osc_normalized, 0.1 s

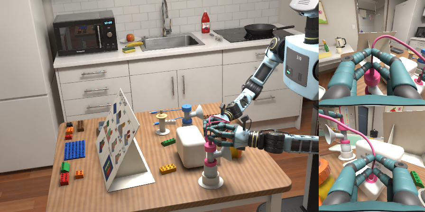R 567 91 96, 78 62 -7, 63 -77 10, 0, tips 18 -2 131, 19 14 131, -19 9 131, -19 -7 131. L 624 334 220, 86 -51 5, -51 -86 -1, 0, tips 19 4 130, 19 -7 132, -19 -8 131, -19 9 131. Base. Camera 1009 1531 880, -15 -91 -40, -98 19 -6

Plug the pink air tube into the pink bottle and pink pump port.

[0.000, 0.000, 0.000, 0.000, 0.000, 0.000, 1.00, 0.000, 0.000, 0.000, 0.000, 0.000, 0.000, 0.000, 0.000, 0.000, 0.000, 0.000, 0.000, 0.000, 0.002, 0.005, 0.000, 0.000, 0.000, 1.00, 0.000, 0.000, 0.000, 0.000, 0.000, 0.000, 0.000, 0.000, 0.000, 0.000, 0.000, 0.000, 0.000, 0.000, 0.000]
